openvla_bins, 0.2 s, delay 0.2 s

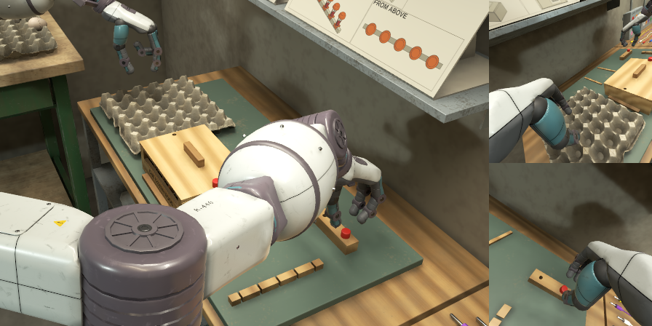R 201 100 1068, -2 81 58, 87 -27 41, 31, tips 21 32 153, 30 83 154, 5 84 155. L -266 -251 1416, 7 91 41, -99 11 -8, 24, tips 21 -27 153, 22 -89 155, 8 -55 92. Base. Camera 801, 2 -81 -58

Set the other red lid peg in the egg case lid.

128 128 128 128 128 128 66 128 128 128 128 128 128 128 128 128 128 128 128 128 128 128 52 128 128 128 128 128 128 128 128 128 128 128 128
